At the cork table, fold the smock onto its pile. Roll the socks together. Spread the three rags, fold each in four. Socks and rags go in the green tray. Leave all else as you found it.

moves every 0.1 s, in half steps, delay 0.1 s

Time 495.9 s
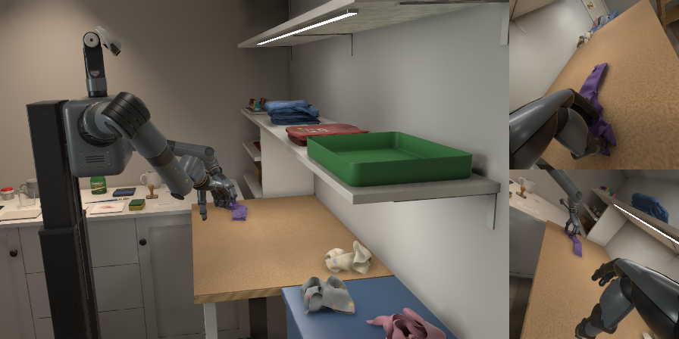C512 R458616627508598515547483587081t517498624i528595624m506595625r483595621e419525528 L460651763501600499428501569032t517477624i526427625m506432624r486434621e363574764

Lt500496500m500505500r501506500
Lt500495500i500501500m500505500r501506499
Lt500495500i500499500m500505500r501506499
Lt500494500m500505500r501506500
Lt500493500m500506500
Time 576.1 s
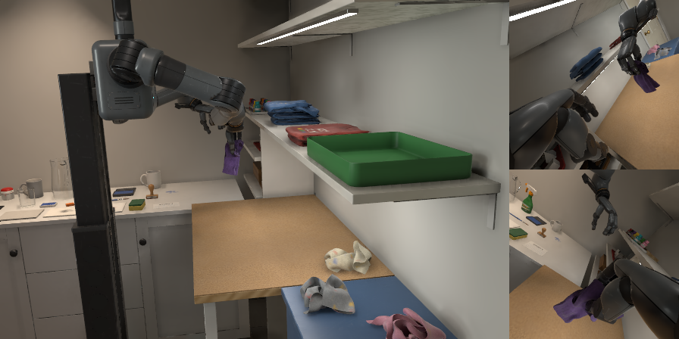C512 R475582719500598517497483598006t516534623i524556625m506557626r487550621e477519600 L453567787531594485416534542050t517487624i527420625m506420624r484420621e355541748

R500498500
hold
hold
R505488492502502500500
R509478483506504500500
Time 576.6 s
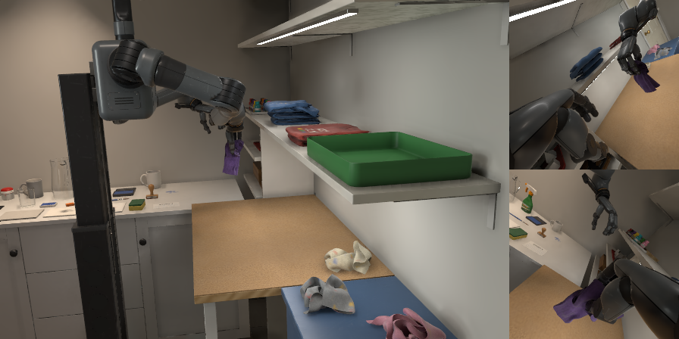C512 R475582719500598518497482598006t516534623i524556625m506557626r487550621e477520600 L453567787531594485416534542050t517487624i527420625m506420624r484420621e355541748

R514468473508506499500
R519460463510508499500
R525446454512508501500
R528440446514510501500
R528436442516512499500
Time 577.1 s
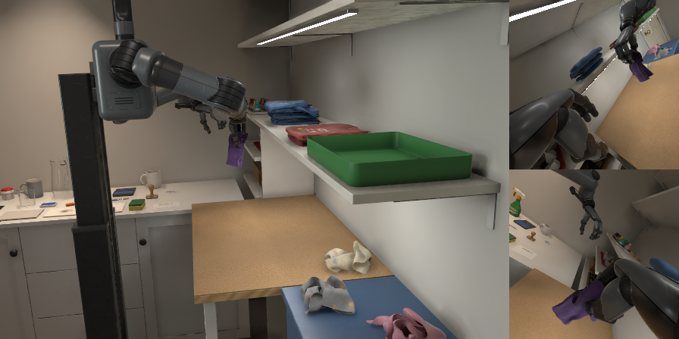C512 R480570710502596527504473596006t516534623i524556625m506557626r487550621e477519587 L453567787531594485416534542050t517487624i527420625m506420624r484420621e355541748

R526438438514512499500
R526440436512512499500
R526442436512512499500
R526444436512512499500
R525446434512512501500
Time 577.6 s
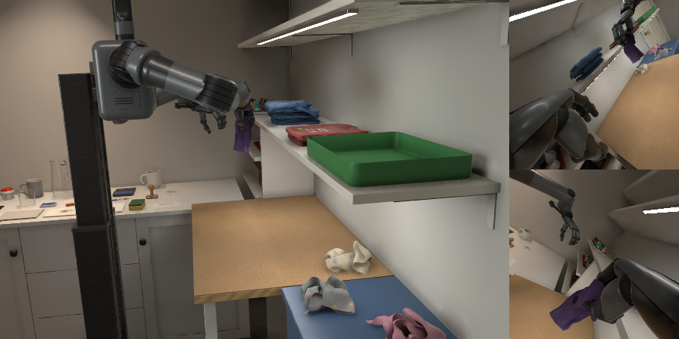C512 R488553693507592538514461591006t515535623i524556625m506557627r487550621e472516565 L453567787531594485416534542050t517487624i527420625m506420624r484420621e355541748

R523448431510512501500
R523448429508512499500
R521448429508512499500
R519448429508512499500
R519450429506512498500
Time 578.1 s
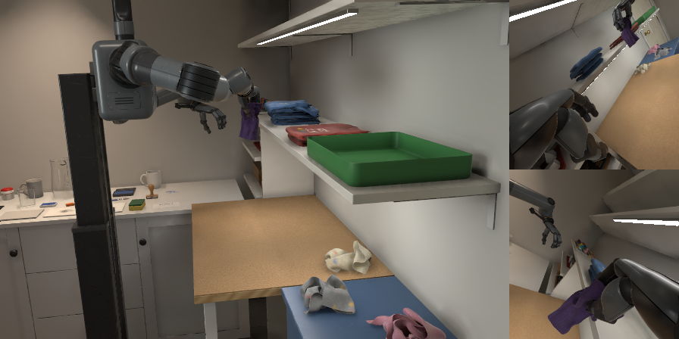C512 R494538673513588546524453585006t515535623i524556625m506557627r487550621e462508546 L453567787531594485416534542050t517487624i527420625m506420624r484420621e355541748

R517452429506514498500
R517452427506514498500
R517454425506512498500
R517456423506514498500e428422461
R517462423504514498500e426420469
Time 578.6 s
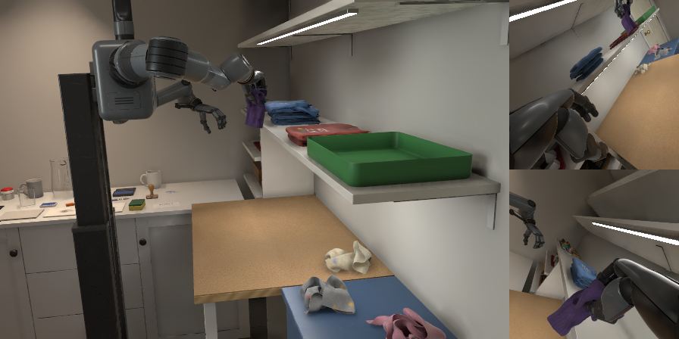C512 R499525653521585549533447578006t515535623i524556625m506558627r487550621e446493531 L453567787531594485416534542050t517487624i527420625m506420624r484420621e355541748

R517470433504512498500e435440480
R514480447504510498500e449466488
R513486453504508498500
R511488457504508498500
R508492464502506498500
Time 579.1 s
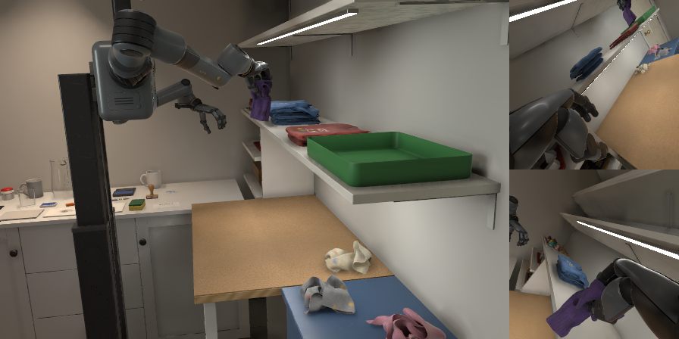C512 R502519638527583549540444573006t514535622i524556625m506558627r487550622e429478526 L453567787531594485416534542050t517487624i527420625m506420624r484420621e355541748

R506498470502506498500
R506496474
R508496472502506500500e480506495
R508496472502506500500e480514493
R508498468502506498500 L500500500
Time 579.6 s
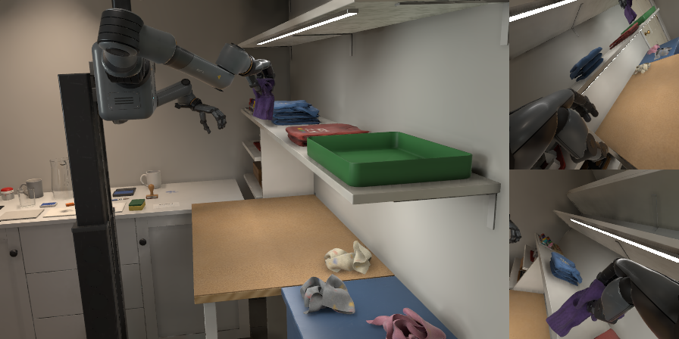C512 R504517629530582549543442570006t514535622i524556625m506558627r487550622e422478525 L453567787531594485416534542050t517487624i527420625m506420624r484420621e355541748

R509496455504508498500
R512494437504510498500
R515496423504512496500e449530487
R518496413504514496500e449538488
R520496411504514496500e452532493
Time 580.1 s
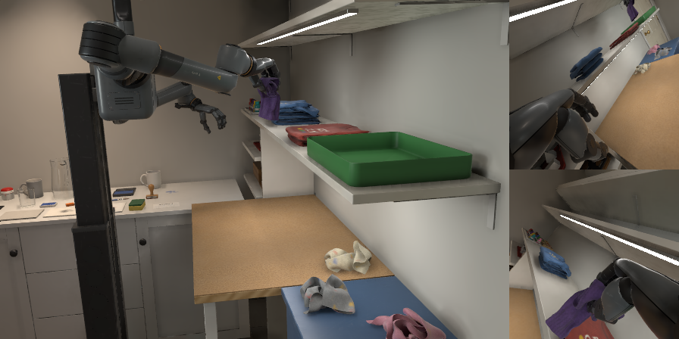C512 R508516614537579549547439563005t514535622i524555625m506558627r487550622e412484522 L453567787531594485416534542050t517487624i527420625m506420624r484420621e355541748

R520498411504516496500
R520498415504516496500
R520496415504516496500
R520498413504516496500
R520500413504518496500
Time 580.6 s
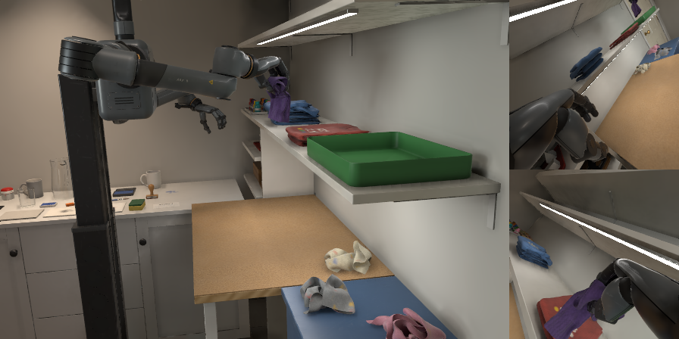C512 R513515592546576546553435554005t513535622i524555625m506558627r487550622e399491521 L453567787531594485416534542050t517487624i527420625m506420624r484420621e355541748

R520500413504520496500
R522500413502522498500
R524502415502524498500r500497499
R524502417502526496500
R524502417502528496500
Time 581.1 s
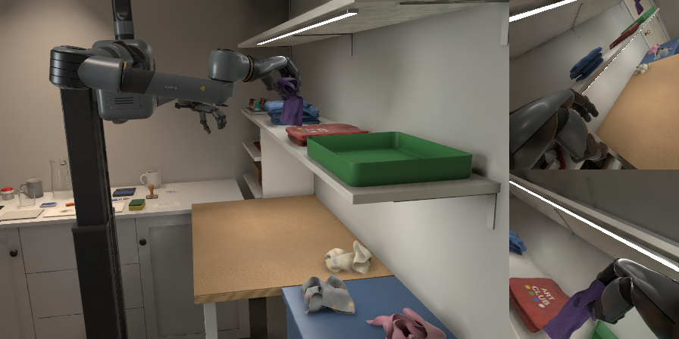C512 R520515567556573539561432541005t513535622i524555625m506558627r487550622e393496521 L453567787531594485416534542050t517487624i527420625m506420624r484420621e355541748

R524502417502528496500
R523502423500528498500
R521504433500526498500
R515502449500520498500
R512502465500514498500
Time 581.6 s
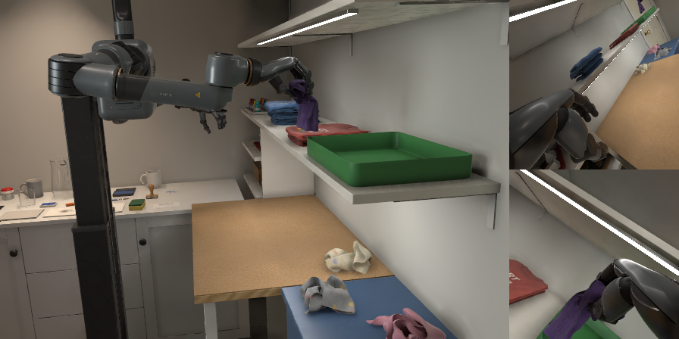C512 R527516544567571523567430523005t512535622i524555625m506558627r487550622e392500522 L453567787531594485416534542050t517487624i527420625m506420624r484420621e355541748

R507500478500510498500
hold
hold
hold
R500500500
hold
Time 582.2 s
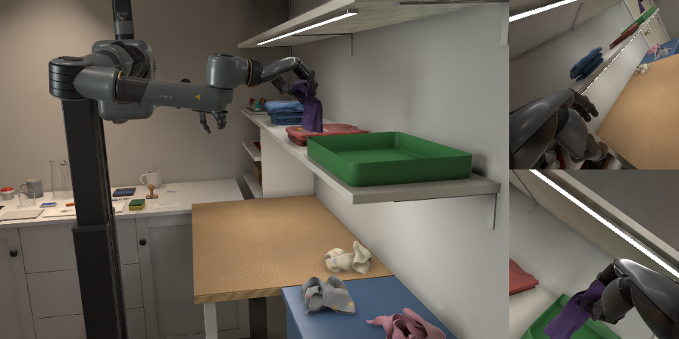C512 R528515540568570519568429519005t512535622i524554625m506558627r487550622e392502522 L453567787531594485416534542050t517487624i527420625m506420624r484420621e355541748

hold
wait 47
R506500498500502502500
R514500499
R524500498500502502500
R530502496500504504500
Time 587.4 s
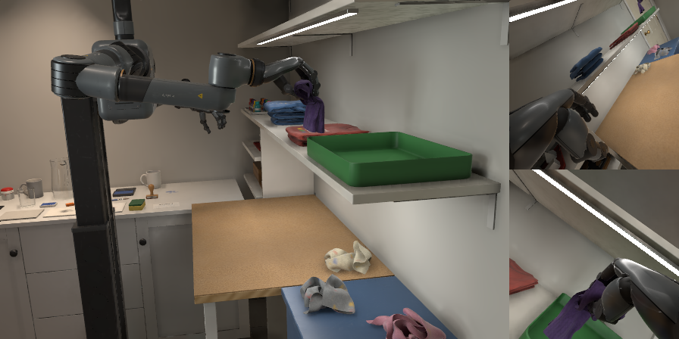C512 R530516540568571518569430519005t512535622i524554625m506558627r487550622e393501521 L453567787531594485416534542050t517487624i527420625m506420624r484420621e355541748

R538504499500506506500
R544506497498506506500
R546508497498506506500t508530488
R546512499498506506500
R544514499498506506500
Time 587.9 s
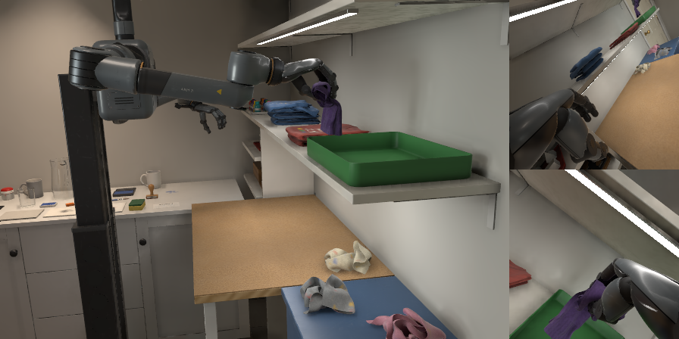C512 R542518538565575514573434516005t512535622i524554625m506558627r487550622e404497520 L453567787531594485416534542050t517487624i527420625m506420624r484420621e355541748

R542516499499506508500m500484493
R538524501499506508500
R534530500498506506500i498481492m500484492
R532534500498506506500t509531487
R530534502500504506500
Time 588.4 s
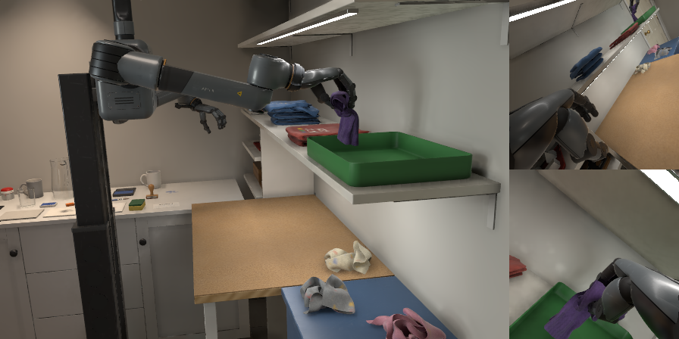C512 R553524538560579510578439513005t511534623i524554625m506558627r487550622e416494521 L453567787531594485416534542050t517487624i527420625m506420624r484420621e355541748

R530534502500504506500m500484492
R532532502500502506500
R536528504500500506500i498481491
R540526505
R542524505498502504500
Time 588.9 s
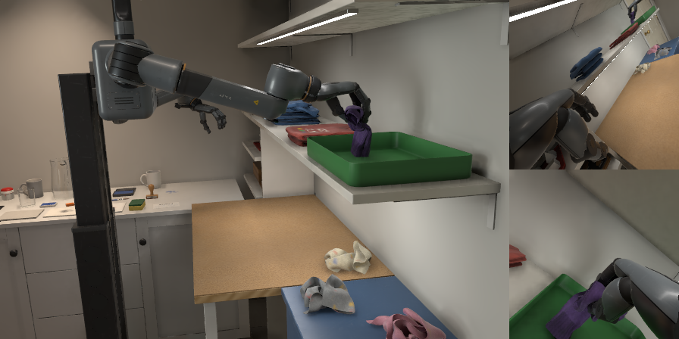C512 R562533538556583509582444512005t511534623i524553625m506558627r487550622e427495524 L453567787531594485416534542050t517487624i527420625m506420624r484420621e355541748

R540524507
R536526506500500502500
R532530504
R526528504
R520526503
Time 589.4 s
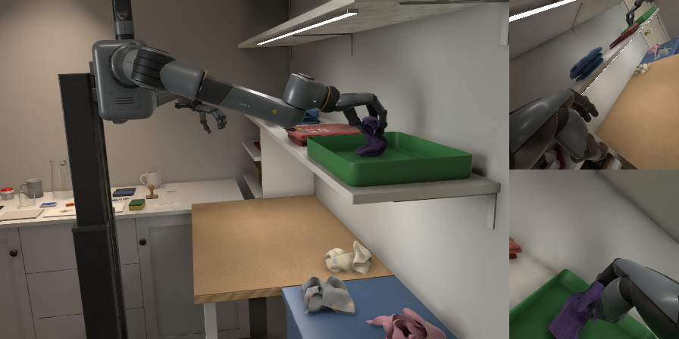C512 R572541540554584508583446512005t511534623i524553625m506558627r487550622e438499528 L453567787531594485416534542050t517487624i527420625m506420624r484420621e355541748

R512520503
R508514503
hold
R500502500
hold
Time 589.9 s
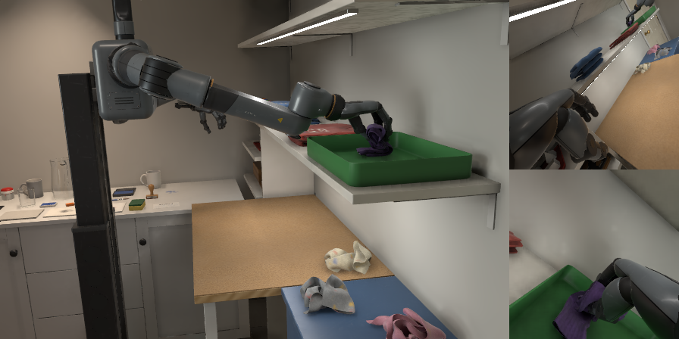C512 R574545540554584508583446512005t511534623i524553625m506558627r487550622e442503530 L453567787531594485416534542050t517487624i527420625m506420624r484420621e355541748

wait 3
R498502500
R496506500498500498500
R494508502
R492508501500500496500
R492508501
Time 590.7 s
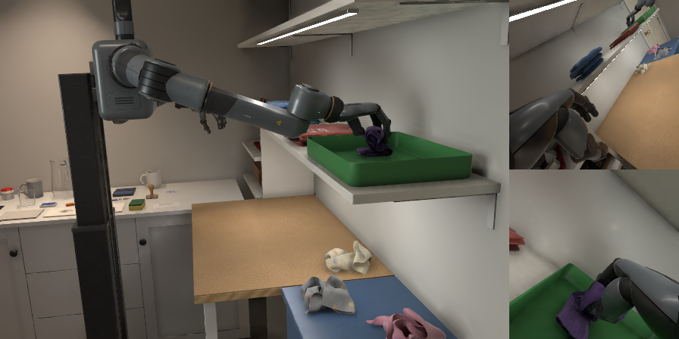C512 R574546540555584507583445512005t511534623i524553625m506558627r487550622e441506530 L453567787531594485416534542050t517487624i527420625m506420624r484420621e355541748

R492510501500498496500
R492506499
R492508499502500496500
R492506499
R490506499500502496500
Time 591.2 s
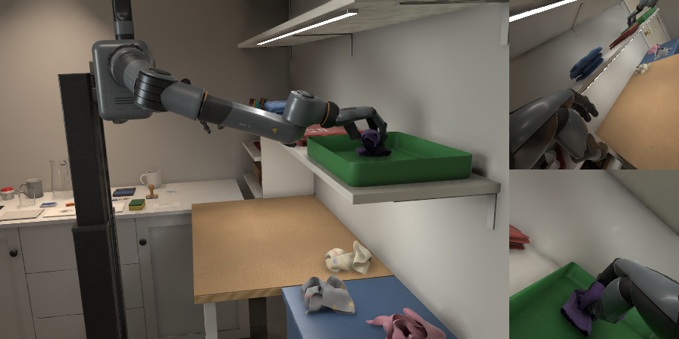C512 R572548540558581509580442513005t511534623i524553625m506558627r487550622e437512529 L453567787531594485416534542050t517487624i527420625m506420624r484420621e355541748

R492504501
R494504500500500498500
hold
R498502500
hold
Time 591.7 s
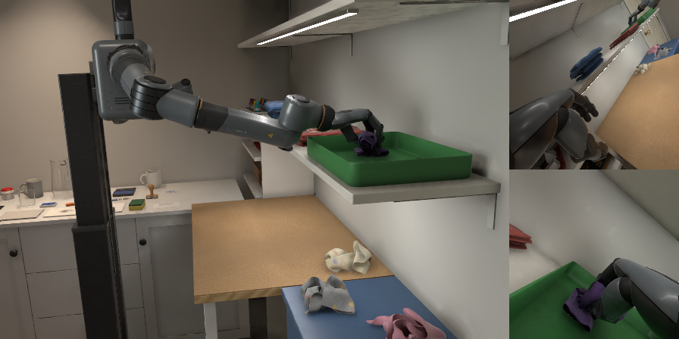C512 R570549540560580508579440512005t511534623i524553625m506558627r487550622e435515529 L453567787531594485416534542050t517487624i527420625m506420624r484420621e355541748

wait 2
R500498500t509528489i499485493m500487493r500500499
R498496500t506509497i500502499m500502497r499508500
R498494500t505483501i502523501m500521499r498526501
R498492500t505472501i503527500m500524499r497535500
R498492502t504470500i502524499m500520498r498527498
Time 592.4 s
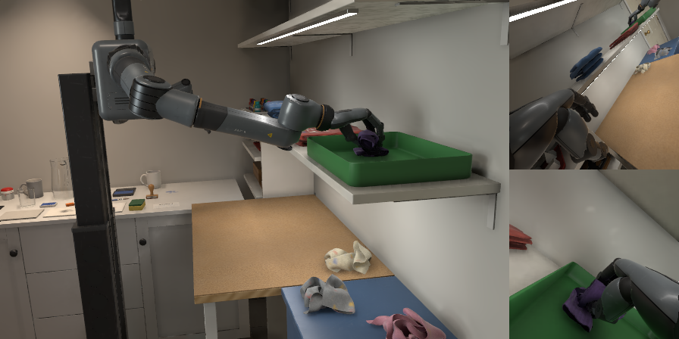C512 R569548540559580508579440512013t514533623i525560625m506564626r486560622e434515529 L453567787531594485416534542050t517487624i527420625m506420624r484420621e355541748

R496494502t501483499i502516498m500513498r499513498
R496496500t501491499i501507499m500506499
R496496498t500494500i500503500
R498496498t500495500
R498496498500500502500
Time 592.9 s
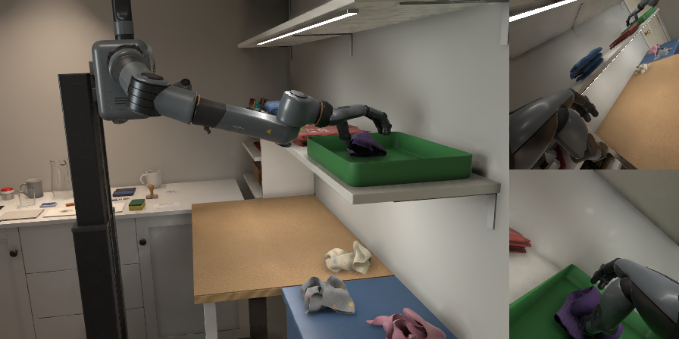C512 R569546540559580508579440512063t517507623i527586624m506586624r484586621e433513528 L453567787531594485416534542050t517487624i527420625m506420624r484420621e355541748

R498494500500500504500
R498492502500500504500t499499500
R498494502500500504500t499502500
R498492500500500504500t500503500
R498492500500500506500t500503500
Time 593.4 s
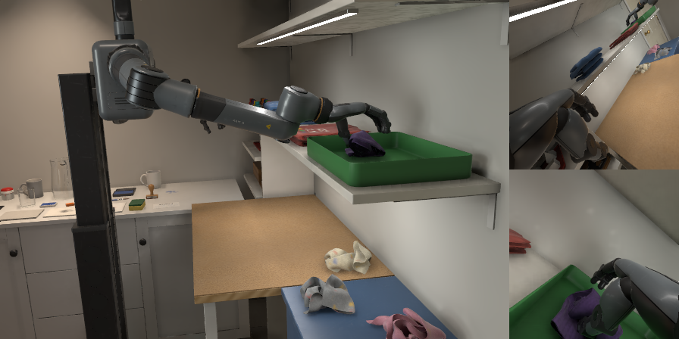C512 R568545540557582508581442512066t517504623i527586625m506586624r484586621e434508527 L453567787531594485416534542050t517487624i527420625m506420624r484420621e355541748

R496494498500500506500
hold
Rt500501500
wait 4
R500498500
R498494500t500497500i500504500m500504500r500504500
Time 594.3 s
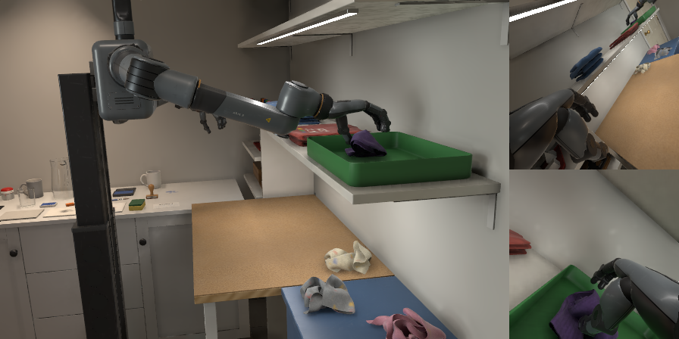C512 R567544540554584508583445512063t517507623i527586625m506586624r484586621e434503527 L453567787531594485416534542050t517487624i527420625m506420624r484420621e355541748

R496490500
R492486499
R488480499500500498500
R484474497
R482472497502500498500
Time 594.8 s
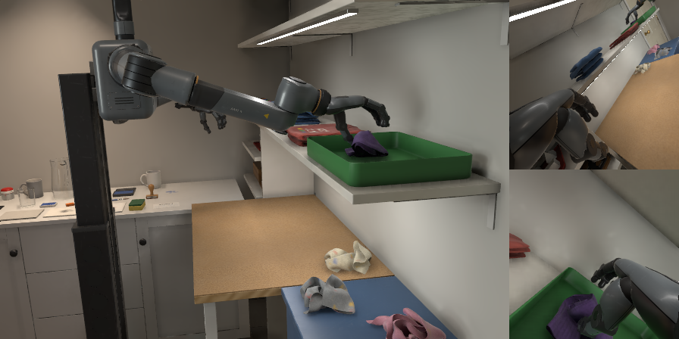C512 R566541540555583508582445512069t517504623i528590625m506590624r484590621e432501526 L453567787531594485416534542050t517487624i527420625m506420624r484420621e355541748

R480472497502500496500
R476472494500500496500
R474474494
R474476494500500496500
R472478494
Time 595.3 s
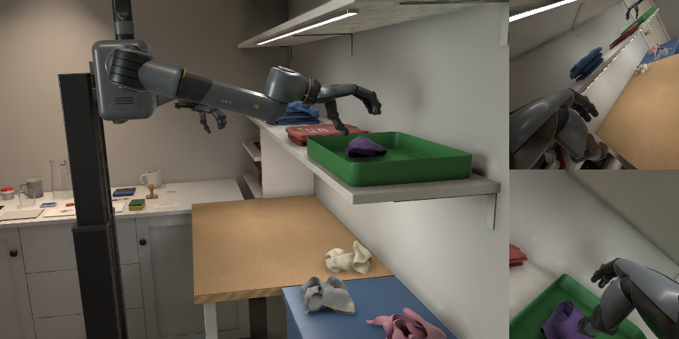C512 R560533539557582508581442512070t517504623i528590625m506590624r484590621e426497523 L453567787531594485416534542050t517487624i527420625m506420624r484420621e355541748

R470482492502500498500
R471480490500500496500
R471484490500500496500
R472488492
R478490495
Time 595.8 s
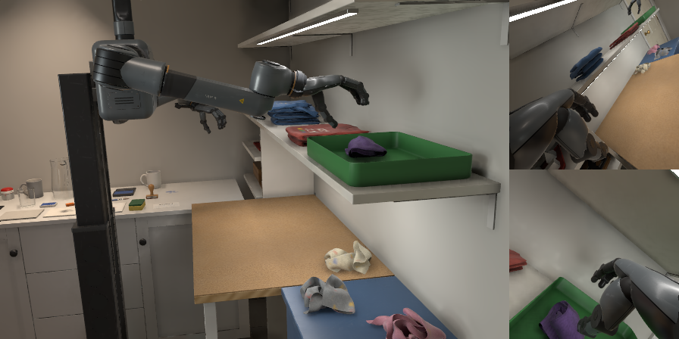C512 R552527537560580509579439512070t517504623i528590625m506590624r484590621e417497521 L453567787531594485416534542050t517487624i527420625m506420624r484420621e355541748

R484492497500498498500
R488496495
hold
hold
hold
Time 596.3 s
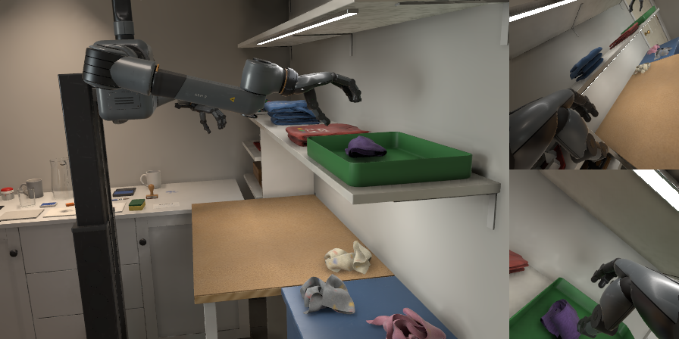C512 R548526536561579510578439512070t517504623i528590625m506590624r484590621e412496521 L453567787531594485416534542050t517487624i527420625m506420624r484420621e355541748

R486498499t500507500i499495500m500494500r500495500 L501496492
R470498498500502500500m500490500r501490500 L503492484
R454502495i499495500m500495500r500495500 L504488476500502500500
R440500492500502500500t500505500i499495500m500495500r500495500 L504484466
R424500491500504502500i499495500 L507480452500504500500
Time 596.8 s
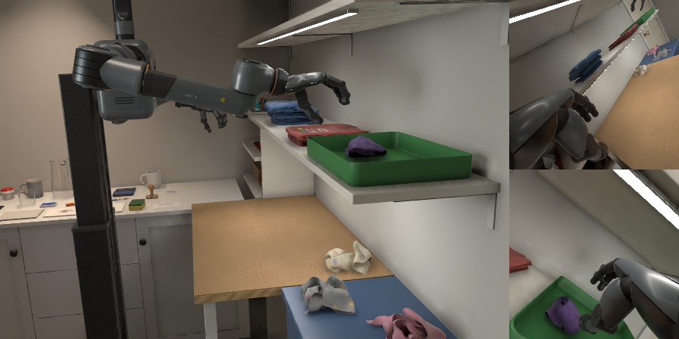C512 R542526536561579509578439511057t517510623i527585625m506583625r484583621e406496521 L454565784531594485416534543050t517487624i527420625m506420624r484420621e354541747

R414502492500506504500t500506500i500497500 L512474441500506500500
R410502492500508504500t500501500i500498500 L515470433500506500500
R414504494500508504500 L515470429498508500500
R432504495500508506500 L514474435498508500500
R456504497500506506500e455498513 L512480447500506500500e500500498
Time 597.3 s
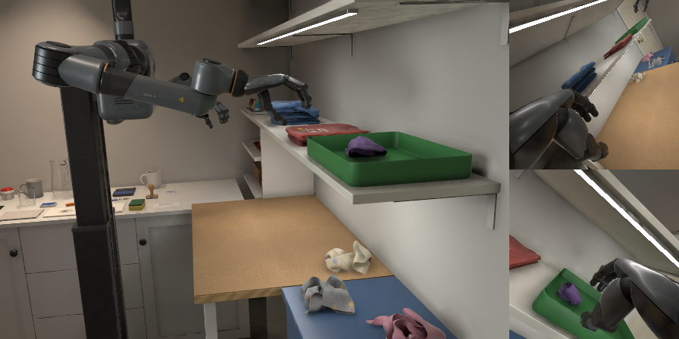C512 R518526533559581504580441506050t517514623i527580625m506580625r484581621e384493523 L457558765529594483419534548050t517487624i527420625m506420624r484420621e350541745

R466510502500506506500e461516513 L511482453500506500500e494496500
R464524504499508508500e463522514 L513480449498508500500e496494504
R458542501501512512500e461532517 L517476433498510500500
R456562503503514516500e469546518 L517472421500512498500
R462576503501516518500e477568520 L516472419500514498500
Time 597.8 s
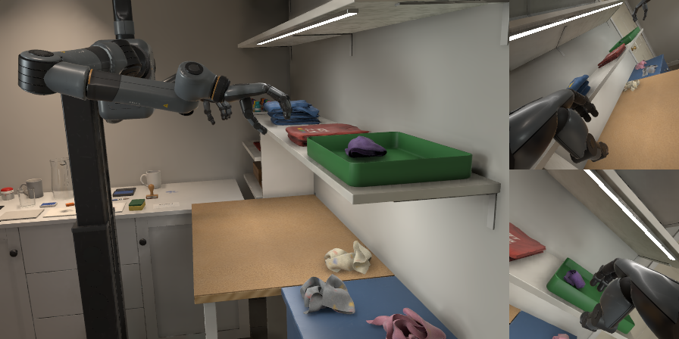C512 R506533533552585500585448498050t517514623i527580625m506580625r484581621e372498527 L461552749528594481423534553050t517487624i527420625m506420624r484420621e350539745

R472578504501514518500e487570519 L515474427498514500500
R484568505501512516500e497550514 L514478443500512500500e504476526
R490558505501510514500e504530506 L511484459500508498500e480416553
R494542506501508512500 L506488472500506498500e469356574
R494526504 L503494480500504500500e484362563
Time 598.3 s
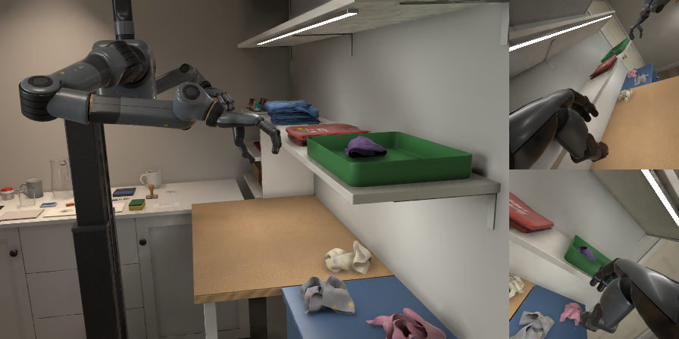C512 R500552534539592495591461487050t517514623i527580625m506580625r484581621e369513531 L464546732526594478429534561050t517487624i527420625m506420624r484420621e349531752

R496510500500502502500 L501498488498502500500e498424530
R500502498 Le500480506
hold
hold
hold
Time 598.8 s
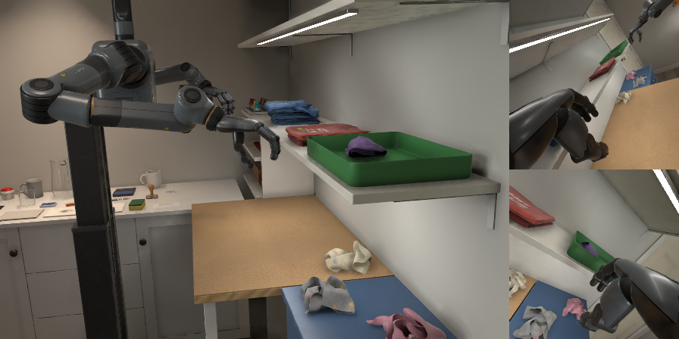C512 R500555534537593494592462486050t517514623i527580625m506580625r484581621e370514532 L464546730525594477430534562050t517487624i527420625m506420624r484420621e347513761

hold
R498504500 L500504500
R500512500e500512500 L500512500e502514500
R500522500e500524500 L500522500e500526500
R500530500e500532500 L500530500e500534500
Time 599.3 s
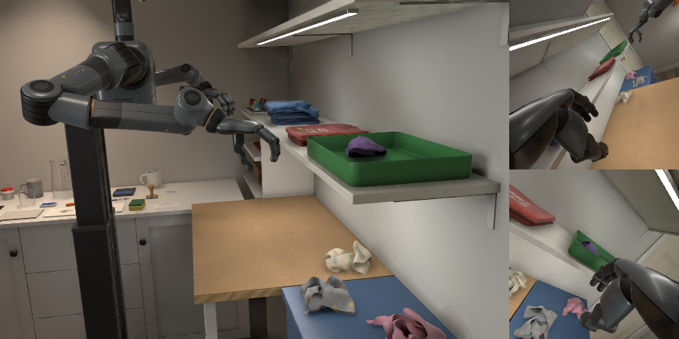C512 R499556534537593494592462486050t517514623i527580625m506580625r484581621e370515532 L464548730525594477430534562050t517487624i527420625m506420624r484420621e347514761

R500538500e500538500 L500538500e500540500
R500546500e502546500 L500546500e500546500
R500552500e502552502 L500554500e500548500
R500554500e502552502 L500554500e500546500
R500550500e500548502 L500550500e500546500
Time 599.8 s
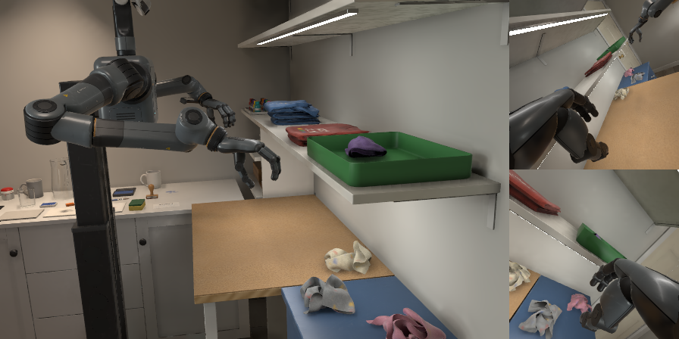C512 R499569534537593494592462486050t517514623i527580625m506580625r484581621e370527532 L464560730525594477430534562050t517487624i527420625m506420624r484420621e347525761

R500544500e500544500 L500544500e500544500
R500544500e500544500 L500544500e500544500
R500546500e502544500 L500544500e500544500
R500542500e500542500 L500542500e500542500
R500540500e500542500 L500540500e500542500
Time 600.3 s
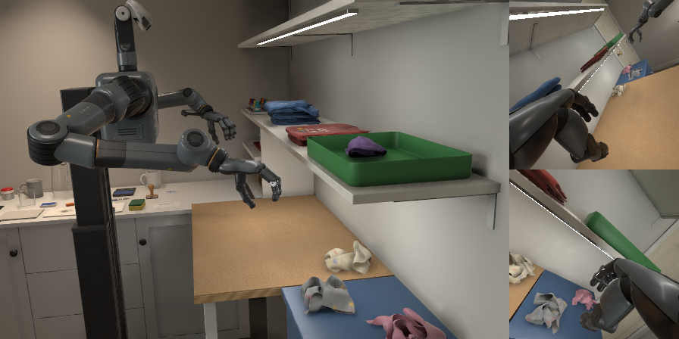C512 R499582534537593494592462486050t517514623i527580625m506580625r484581621e370540532 L464573730526594477430534562050t517487624i527420625m506420624r484420621e347537760

R500542500e500542500 L500542500e500542500
R500540500e500542500 L500540500e500542500
R500540500e500540500 L500540500e500542500
R500540500e500540500 L500540500e500542500
R500540500e500540500 L500540500e500540500
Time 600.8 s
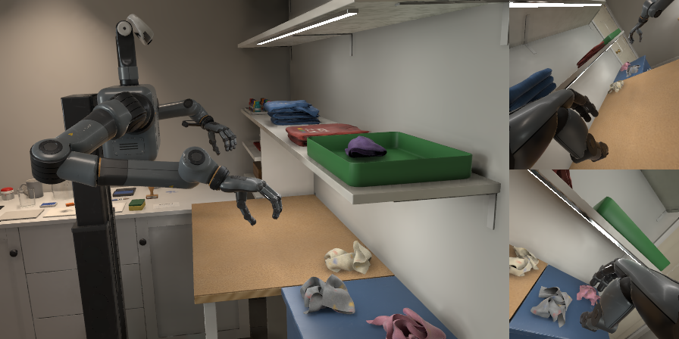C512 R499593533537593494592462486050t517514623i527580625m506580625r484581621e370551532 L464584730526594477430534562050t517487624i527420625m506420624r484420621e347549760

R500540500e500540500 L500540500e500540500
R500540500e500540500 L500540500e500540500
R500538500e500538500 L500538500e500540500
R500538500e500540500 L500540500e500538500
R500538500e500538500 L500540500e500538500
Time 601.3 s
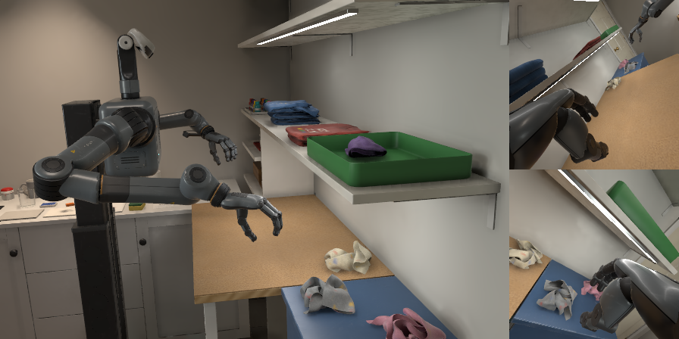C512 R500604533537593494592462486050t517514623i527580625m506580625r484581621e370562532 L464595730526594477430534562050t517487624i527420625m506420624r484420621e347560760

R500538502e500538500 L500536500e500538500
R500538500e500538500 L500536500e500538500
R500536500e500538498 L500536500e500538500
R500532500e500534496 L500532500e500540502
R500524500e500526496 L500524500e500534500
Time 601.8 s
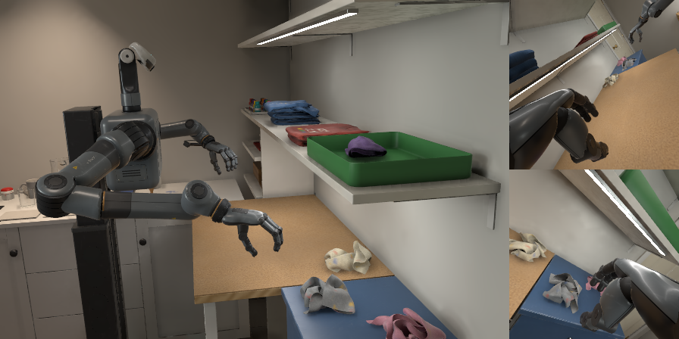C512 R500614534537593494592462486050t517514623i527580625m506580625r484581621e370573532 L464606730526594477430534562050t517487624i527420625m506420624r484420621e347571760

R500514500e500516498 L500514500e500520500
hold
hold
R502504496500504502500t500501500i500499500m500499500r500499500
R505506492500510504500t500504500i500495500m500495500r500495500
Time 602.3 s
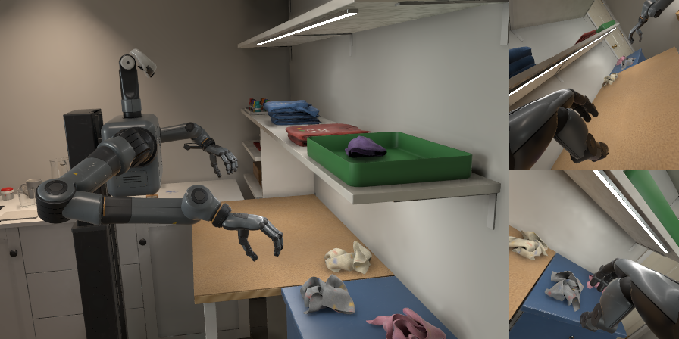C512 R500617534537593494592462485050t517514623i527580625m506580625r484581621e370577531 L464608730526594477430534562050t517487624i527420625m506420624r484420621e347575761

R507508490502516504500 L500502500
R511512489502520506500t500504500i500495500m500495500r500495500
R513514485501524508500t500503500i500498500m500499500
R515516483501528508500t501511499i500495499m500498499
R517518481501530508500t500499500i500499500m500499500
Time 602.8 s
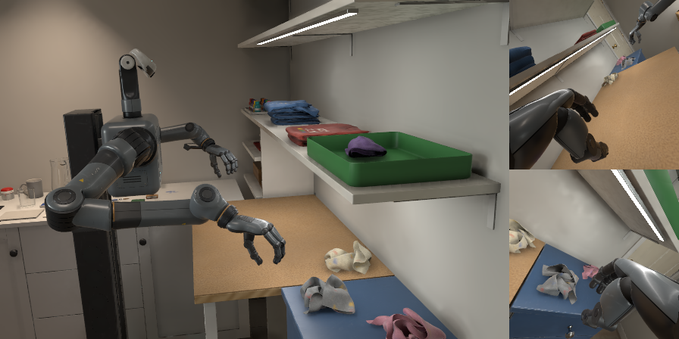C512 R502619530531594490590467471040t517518623i526575625m506575625r485575621e375582531 L464608730526594477430534562050t517487624i527420625m506420624r484420621e347575761

R517520481503530508500t500505500i500496500m500497500
R517520483503530508500t499496501i500502501m500500501
R517520485503530508500
R517520485503530508500t500497500i500502500m500501500
R517522485504530506500e550512495
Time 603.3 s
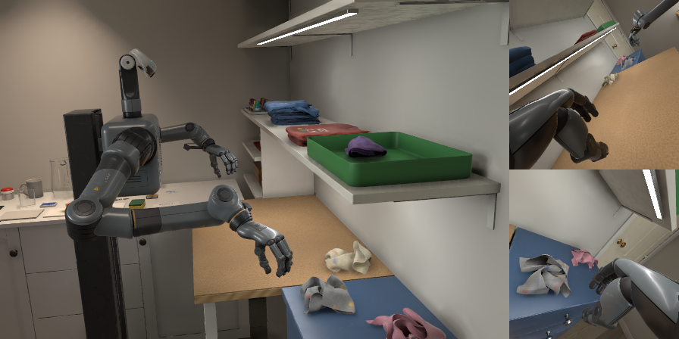C512 R506625525519597486578476442037t517520624i526574625m506574625r485574621e387589530 L464608730526594477430534562050t517487624i527420625m506420624r484420621e347575761

R517522487504530506500
R517522487506530506500
R517522489508530507500
R515522491508530505500
R515522491508530505500
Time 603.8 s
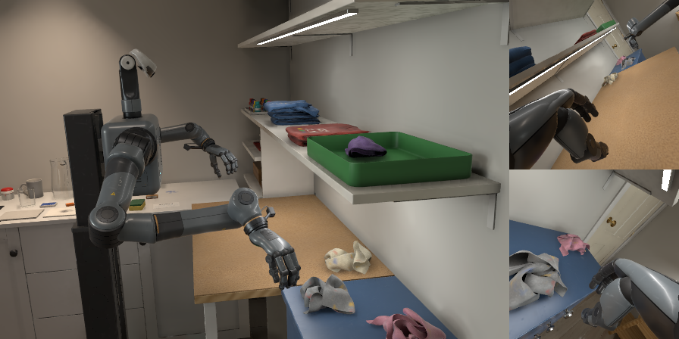C512 R511631521509599487559484421038t517520623i526574625m506574625r485574621e400594531 L464608730526594477430534562050t517487624i527420625m506420624r484420621e347576761

R513522491508530505500
R513520491508530505500
R513520493508530505500
R513522493508530505500
R513524493508530503500e541512517
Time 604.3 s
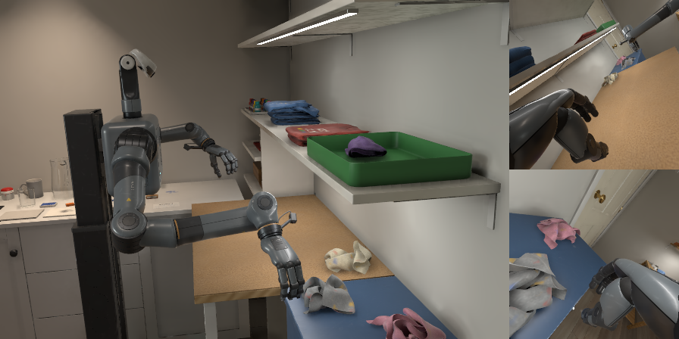C512 R514637519503600493537492407038t517520623i526574625m506574625r485574621e412600535 L464608730526594477430534562050t517487624i527420625m506420624r484420621e347576761

R517528493508530503500e545510519
R520530493508528503500e549512521
R528534498506522502500
R534534498502516502500
R534528500500510500500
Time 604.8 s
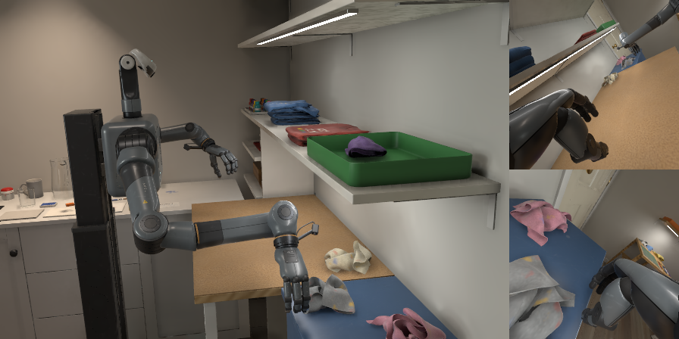C512 R519645517500600500511500401038t517520623i526574625m506574625r485574621e425604540 L464608730526594477430534562050t517487624i527420625m506420624r484420621e347575761

R530522502
R524514502
R516508501
R508504501
hold
